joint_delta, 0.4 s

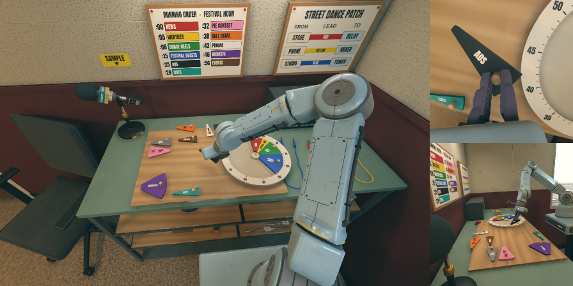R joints 32 47 62 123 98 -40 81, 543 120 112, 40 17 -90, 38 -93 -1, 12. Torso joints 562. Camera 21 177 702, 71 -7 -71, -9 -100 0

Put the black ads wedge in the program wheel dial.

R631449483586415518657488
